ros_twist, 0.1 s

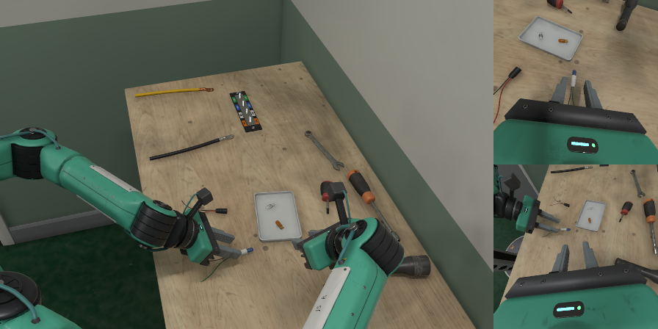R 501 -539 178, 35 63 -69, 88 -48 1, 28. L 504 -369 47, 57 -47 -67, -65 -76 -1, 34. Camera -75 -743 944, 63 36 -69, 49 -87 -1

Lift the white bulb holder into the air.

right_twist: {linear: {x: 0.000, y: 0.000, z: 0.000}, angular: {x: 0.00, y: 0.00, z: 0.00}}
right_gripper: {position: 0.028}
left_twist: {linear: {x: 0.027, y: -0.012, z: -0.041}, angular: {x: 0.01, y: 0.01, z: 0.09}}
left_gripper: {position: 0.034}
